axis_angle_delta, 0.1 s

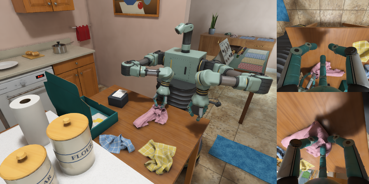R 356 -5 41, 31 0 -95, -47 87 -16, 29, tips 0 -23 146, 20 12 146, -18 11 145. L 434 279 129, 0 0 -100, 86 50 0, 36, tips 0 26 146, 23 -13 147, -23 -13 147. Base. Camera 1215 463 710, -69 -53 -50, -61 80 -1

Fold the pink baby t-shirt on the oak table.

right position: 0.0 0.0 0.0; gripper: 3.8; thumb: 0.0 -0.3 0.0; index: 0.3 0.2 0.1; middle: -0.5 0.3 0.1
left position: 0.0 0.0 0.0; gripper: 3.7; thumb: 0.0 0.0 0.0; index: 0.1 -0.1 0.0; middle: 0.0 0.0 0.0
base: 0.0 0.0 0.0
